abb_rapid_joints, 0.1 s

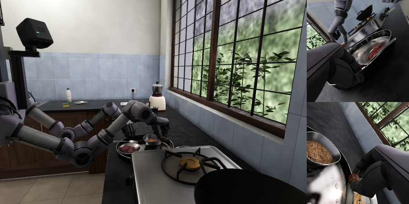R joints 50 1 83 15 -82 -27, 723 -239 101, 31 -6 -95, 85 47 25, 17, tips 15 31 124, 22 64 125, 5 63 125, -12 43 55, -28 40 50. L joints 40 -14 85 46 -93 -52, 612 -18 30, 12 -42 -90, -24 87 -44, 0, tips 15 -42 124, 21 -54 126, 5 -54 126, -12 -57 122, -29 -50 109. Torso joints 304. Base. Camera 274 -980 454, 46 87 -19, 88 -47 1
T_ROB_R: MoveAbsJ [49.9,0.8,82.6,14.5,-81.6,-27.3], vmax, fine, tool0;
T_ROB_R: g_MoveTo 17.4;
T_ROB_R: Set_thumb [14.5,30.9,123.8];
T_ROB_R: Set_index [22.0,64.0,125.3];
T_ROB_R: Set_middle [5.0,62.7,125.0];
T_ROB_R: Set_ring [-11.8,43.1,55.5];
T_ROB_R: Set_little [-27.7,40.0,50.5];
T_ROB_L: MoveAbsJ [39.9,-13.8,85.1,45.7,-92.8,-51.9], vmax, fine, tool0;
T_ROB_L: g_MoveTo 0.0;
T_ROB_L: Set_thumb [15.4,-42.2,124.3];
T_ROB_L: Set_index [21.0,-54.2,125.5];
T_ROB_L: Set_middle [5.0,-54.5,125.6];
T_ROB_L: Set_ring [-11.7,-57.5,121.8];
T_ROB_L: Set_little [-28.7,-49.8,108.6];
Set_torso [303.9];
Set_base [0.0,0.0,0.0];

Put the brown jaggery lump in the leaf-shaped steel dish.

T_ROB_R: MoveAbsJ [52.9,2.0,72.9,10.1,-72.1,-21.0], vmax, fine, tool0;
T_ROB_R: g_MoveTo 2.6;
T_ROB_R: Set_thumb [16.8,48.1,118.4];
T_ROB_R: Set_index [21.0,54.2,122.3];
T_ROB_R: Set_middle [5.0,56.2,122.5];
T_ROB_R: Set_ring [-11.6,42.5,55.8];
T_ROB_R: Set_little [-27.5,39.9,50.9];
T_ROB_L: MoveAbsJ [39.9,-13.8,85.1,45.8,-92.8,-51.7], vmax, fine, tool0;
T_ROB_L: Set_thumb [18.4,-60.8,116.4];
T_ROB_L: Set_index [20.0,-42.7,120.8];
T_ROB_L: Set_middle [5.0,-47.6,122.3];
T_ROB_L: Set_ring [-11.7,-54.2,120.7];
T_ROB_L: Set_little [-31.2,-49.4,108.6];
Set_base [0.2,0.1,0.0];
